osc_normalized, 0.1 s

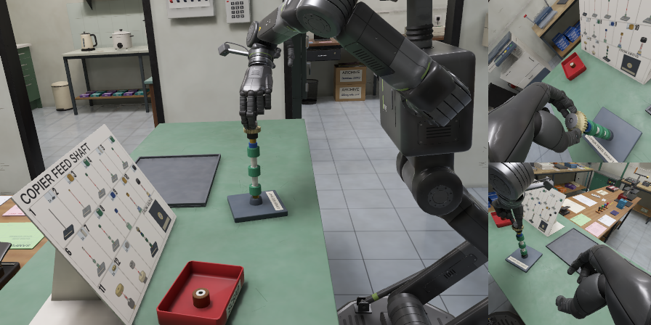R 377 -195 337, -17 39 -91, 92 40 0, 26, tips 15 18 124, 15 75 125, 6 44 74, -10 40 66, -21 39 59. L 452 127 243, 0 0 -100, -16 -99 0, 25, tips 16 -26 124, 24 -66 126, 6 -67 125, -10 -40 66, -21 -39 59. Base. Camera 364 1199 540, 10 -93 -35, -99 -8 -6

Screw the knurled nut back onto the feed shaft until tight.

[0.001, 0.002, 0.000, 0.000, 0.000, 0.000, 0.45, 0.000, 0.000, 0.000, 0.000, 0.000, 0.000, 0.000, 0.000, 0.000, 0.000, 0.000, 0.000, 0.000, 0.000, 0.000, 0.000, 0.000, 0.000, 0.000, 0.000, 0.000, 0.56, -0.006, -0.006, 0.000, 0.000, -0.010, 0.001, 0.006, -0.027, 0.001, 0.000, 0.000, 0.000, 0.000, 0.000, 0.000, 0.000, 0.000, 0.000]
